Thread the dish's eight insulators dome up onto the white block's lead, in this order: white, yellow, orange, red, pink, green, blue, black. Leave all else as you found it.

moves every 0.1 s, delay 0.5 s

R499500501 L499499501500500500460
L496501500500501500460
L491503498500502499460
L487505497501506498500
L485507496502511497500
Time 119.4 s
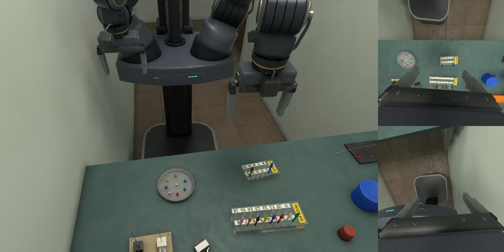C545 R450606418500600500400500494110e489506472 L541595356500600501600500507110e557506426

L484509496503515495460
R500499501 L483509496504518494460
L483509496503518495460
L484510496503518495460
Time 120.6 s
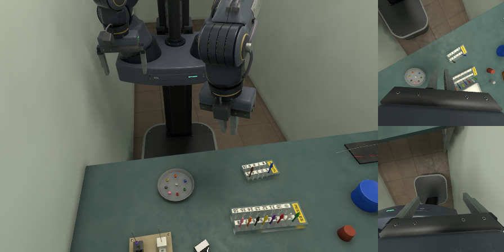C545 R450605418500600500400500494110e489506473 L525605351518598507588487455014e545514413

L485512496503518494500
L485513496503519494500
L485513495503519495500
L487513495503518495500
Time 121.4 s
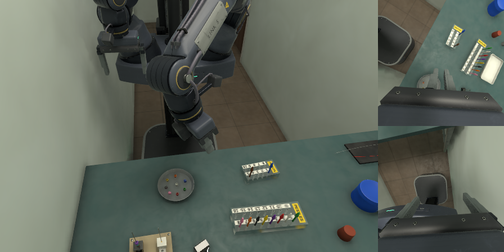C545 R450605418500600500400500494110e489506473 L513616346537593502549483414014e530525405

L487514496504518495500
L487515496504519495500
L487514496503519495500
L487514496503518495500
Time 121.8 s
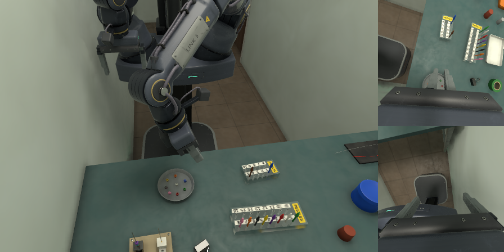C545 R450605418500600500400500494110e489506473 L507622344544590496523485404014e523531402

L488515496503518494500
L489516496503519494500
L491515497503517495500
L493513498502514496500
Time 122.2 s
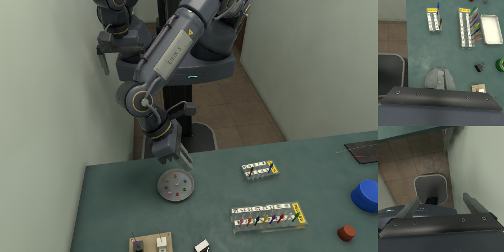C545 R450606418500600500400500494110e489506473 L501628342549587489495490401014e517537401

L495510499502509498500
L496507500501506499500
L498504500
hold
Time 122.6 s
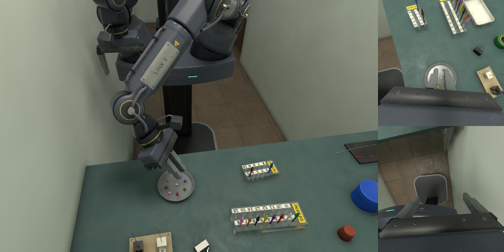C545 R450606418500600500400500494110e489506473 L496635340552583479468497405014e511542400

L500500501
hold
hold
hold
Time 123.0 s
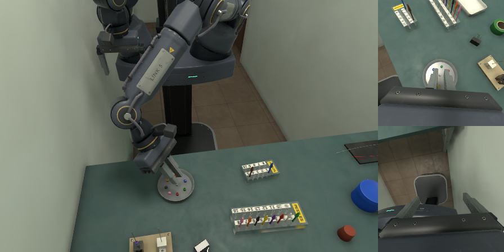C545 R450606418500600500400500494110e489506473 L494639339551582475456500410014e509545400

hold
hold
L501498502
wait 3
L500502500
L501505500
L502508501
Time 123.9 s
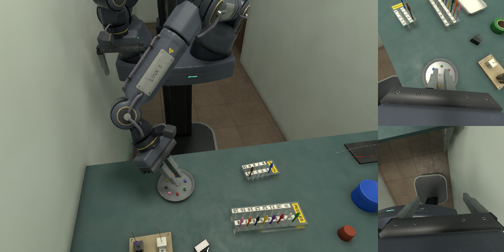C545 R450606418500600500400500494110e489506473 L494639339551582475456500410014e508545400

L501510501
L501511501
L501510500
L501507501
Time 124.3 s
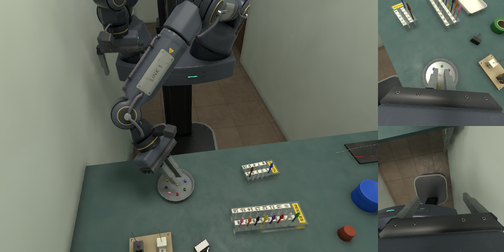C545 R450606418500600500400500494110e489506473 L494640339551582475456500410014e508545400

L500504501
hold
hold
L500499501500500500493
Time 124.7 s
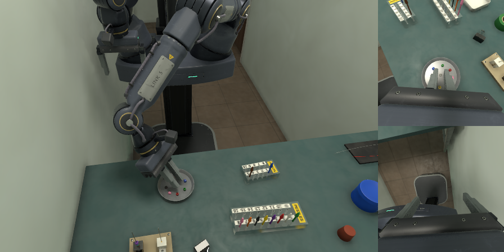C545 R450606418500600500400500494110e489506473 L495644339551582475456500410014e508548399

hold
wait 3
L501499501500500500497
hold
hold
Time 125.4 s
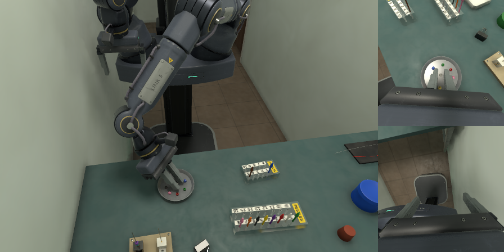C545 R450606418500600500400500494110e489506473 L495646339551582475456500410014e507550399

hold
L500494500500501500500
L499487498500502500500
L498479493500507500500
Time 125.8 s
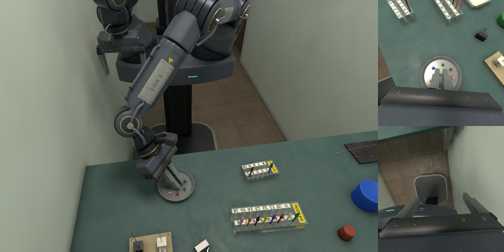C545 R450606418500600500400500494110e489506473 L495646339551582475456500410007e507550399

L498475488500512500500e510485501
L497474482499515500500e512487500
L496475477499517500500e511489500
L496476473500518500500
L495477472500518500500
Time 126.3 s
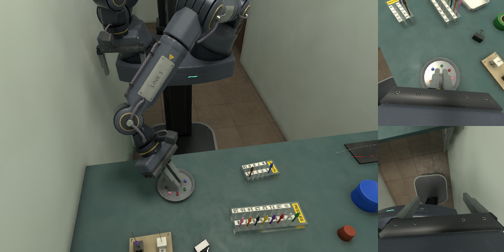C545 R450606418500600500400500494110e489506473 L494643338551582474453500411007e508548399

L495479471499518500500
L495481471499518500500
L495481469500518500500
L495482469500518500500
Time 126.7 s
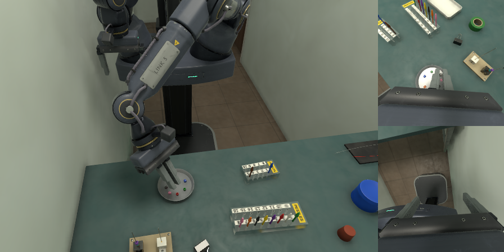C545 R450605418500600500400500494110e489506473 L493632330543582463435500424007e512542400

L495485469499518500500
L494487470499517500500
L495490474499514500500
L496494479499511500500
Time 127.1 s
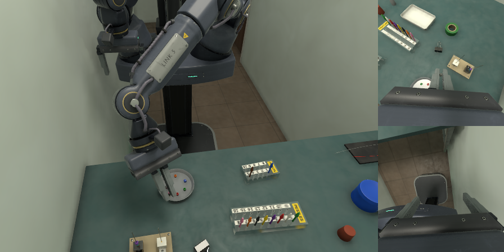C545 R450606418500600500400500494110e489505472 L491624317532582453417500445007e517541399

L498497485500507500500
L499499491500504500500
L499500497
L499499500499500501500
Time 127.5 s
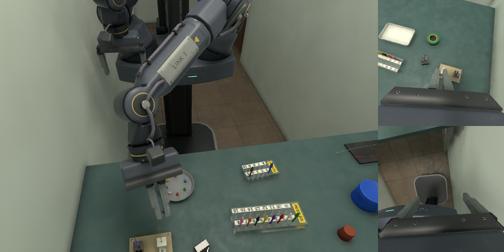C545 R450606418500600500400500494110e489505472 L488618303519582446405501467007e520545396

hold
hold
L501499501
hold
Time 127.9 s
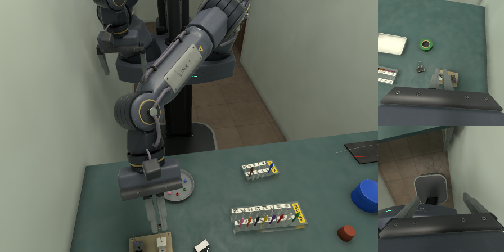C545 R450606418500600500400500494110e489505473 L487617297514582445403501476007e520551394

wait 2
L498504504
L497509506
L498510505
L499507502
L500507501
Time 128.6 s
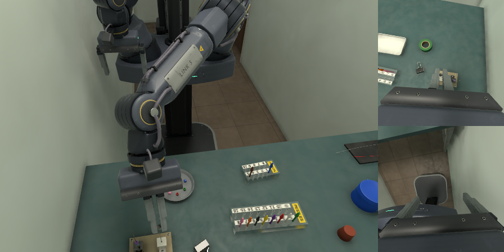C545 R450606418500600500400500494110e489505472 L487617297514582444403500476007e520551394

L500510501
L501520501
L500528501
L500532501
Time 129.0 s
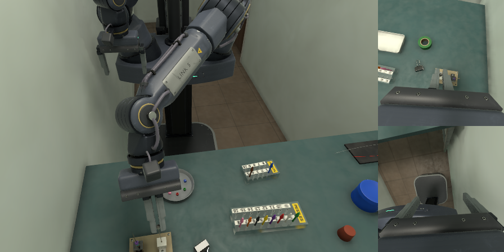C545 R450606418500600500400500494110e489505472 L486621298514582444403500476007e520551394

L500530501
L501523501
L500515501
L500507501
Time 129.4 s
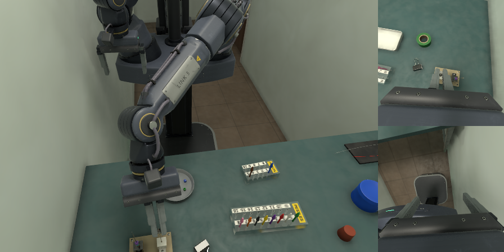C545 R450606418500600500400500494110e489505472 L486628298514582444403500476007e519554394

hold
hold
hold
L500499501500500500507
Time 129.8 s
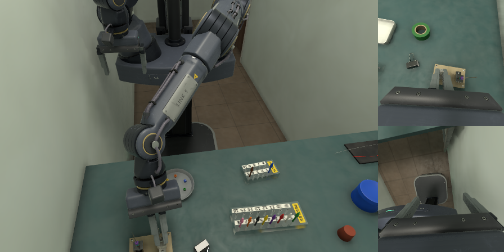C545 R450606418500600500400500494110e489505473 L486639298514582444403500476007e518562393

hold
hold
hold
hold
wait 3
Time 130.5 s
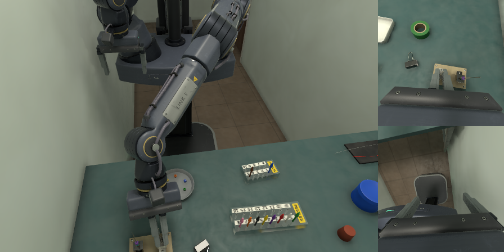C545 R450606418500600500400500494110e489505472 L486641298514582444403500476007e517563393

L499495507
L497492514500499500500
L496487527500496500500e504471504
L497487538500492500500e501464508
L499490548501489500500
L502497554501487500500
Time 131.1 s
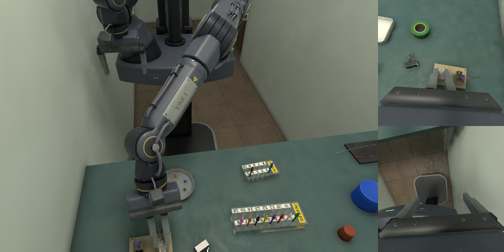C545 R450606418500600500400500494110e489505472 L486641298514582444403500476014e517563393

L503503556501486500500
L503507556501487500500
L503509548501488499500
L503510537500490499500
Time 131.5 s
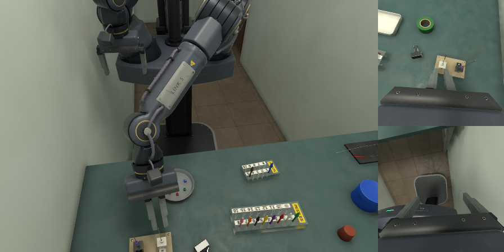C545 R450606418500600500400500494110e489506473 L485636308517582445405500470014e518551395

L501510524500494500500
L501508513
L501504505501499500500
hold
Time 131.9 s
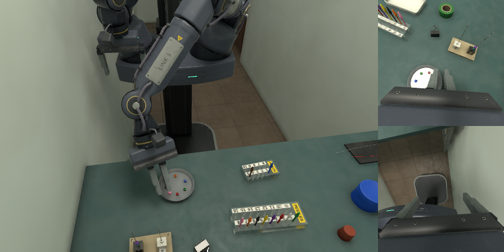C545 R450606418500600500400500494110e489506473 L486637331526582449412500453014e514537401

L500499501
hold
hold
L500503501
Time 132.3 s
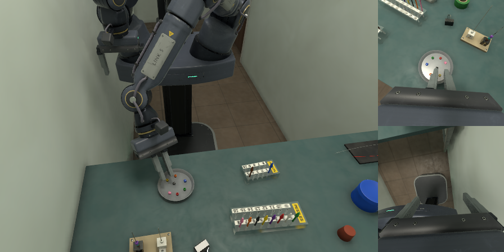C545 R450606418500600500400500494110e489506472 L487641342532582452417500445014e510535404

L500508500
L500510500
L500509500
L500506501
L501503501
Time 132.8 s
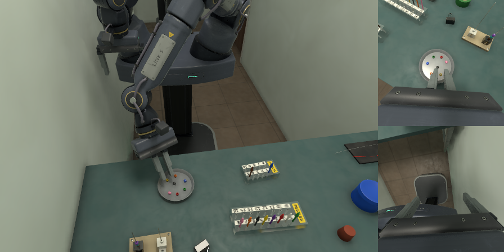C545 R450606418500600500400500494110e489506472 L487641342532582452417500445014e510535404

hold
L500500500
L500500500500500500493
L500499501
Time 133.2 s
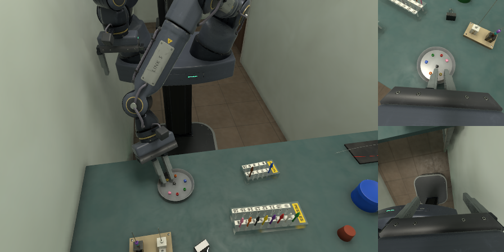C545 R450606418500600500400500494110e489506472 L487645342532582453417500444014e509538403

hold
hold
L500499501500500500497
hold
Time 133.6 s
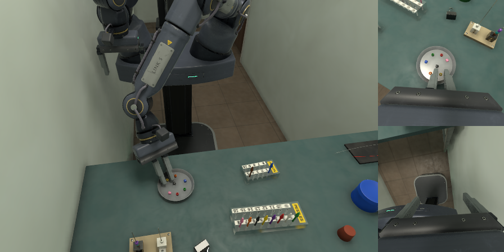C545 R450606418500600500400500494110e489506473 L487646342532582452417500445014e508539403

hold
L501493500
L501486497499501500500
L500476488499504500500
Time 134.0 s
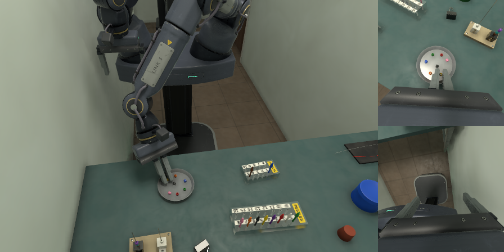C545 R450606418500600500400500494110e489506473 L487646342532582453417500445007e508539403

L499468479500507500500
L500465468500509500500
L501468462500510500500
L501470457500510500500
L501472454499510500500
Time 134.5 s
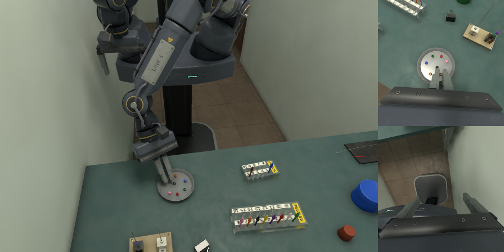C545 R450606418500600500400500494110e489506472 L487643341532582452417500445007e509537403

L500476453499510500500
L500479453499510500500
L501485459499509500500
L501490466499507500500
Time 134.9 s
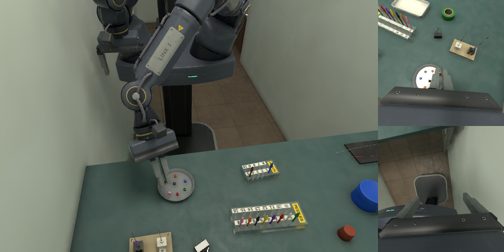C545 R450606418500600500400500494110e489506472 L487630329526582449410500456007e516534402

L500495478499505500500
L500498487
L500499495
hold
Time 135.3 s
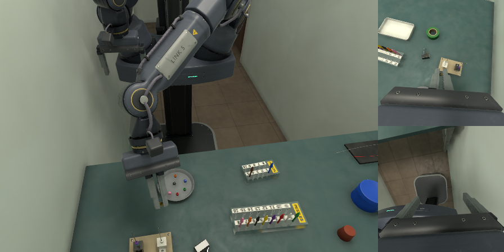C545 R450605418500600500400500494110e489506473 L487620309518582446405500469007e521541398

hold
hold
hold
L499504504
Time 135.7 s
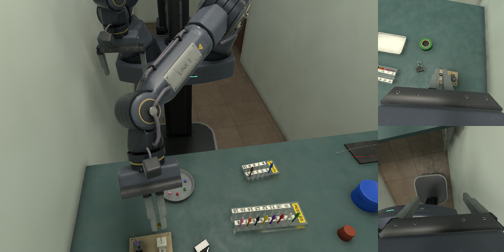C545 R450606418500600500400500494110e489506473 L487617298514582445403500476007e520550395

L498508506
L498508504
L499506502
L500507501
L500509501
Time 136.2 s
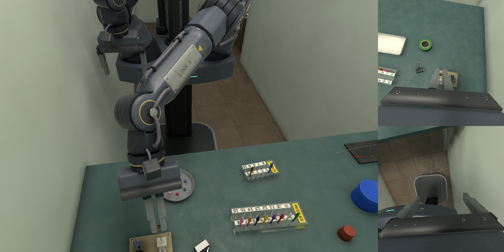C545 R450606418500600500400500494110e489506473 L487618297514582444403500476007e520550395

L500517501
L500526501
L500529501
L500528502
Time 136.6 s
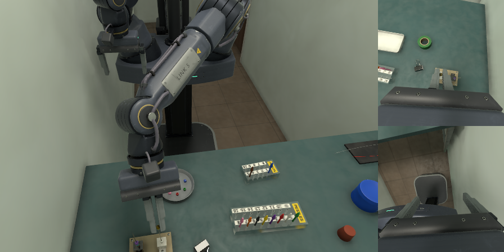C545 R450606418500600500400500494110e489506473 L486621299514582444403500476007e519551395

L501521502500500500500
L501514501
L500506501
hold
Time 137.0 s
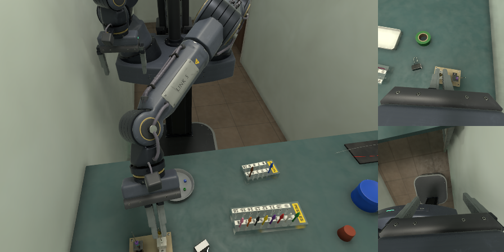C545 R450606418500600500400500494110e489506473 L486630298514582444403500476007e518555394

hold
L500499501500500500507
hold
hold
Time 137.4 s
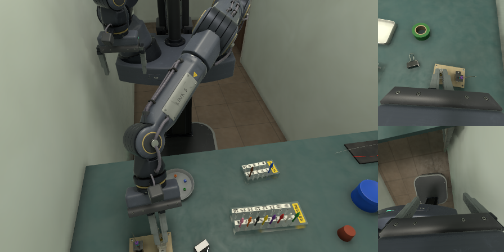C545 R450606418500600500400500494110e489506473 L486639299514582444403500476007e517561393

hold
hold
hold
L499496506e505495500
L498494512
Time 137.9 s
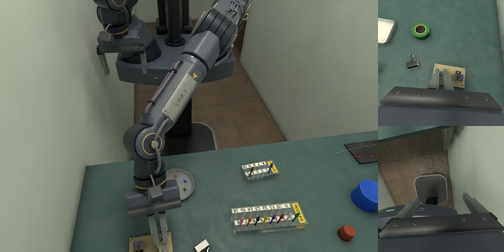C545 R450606418500600500400500494110e489506473 L486639299514582445403500476014e517561393

L498491523
L498490535
L502490543
L504494549501500500500
L507498551
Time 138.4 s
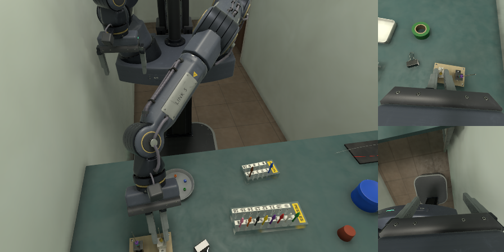C545 R450606418500600500400500494110e489506473 L486638300514582444403500476014e518560393

L508501551
L509505549
L509509547501500500500e497480513
L508512537e497490507
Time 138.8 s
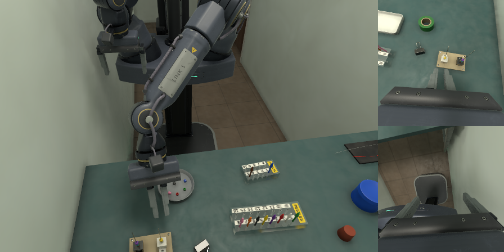C545 R450606418500600500400500494110e489506473 L486634315514582444403500476014e520545396

L506513527
L503512516
L501508509
hold
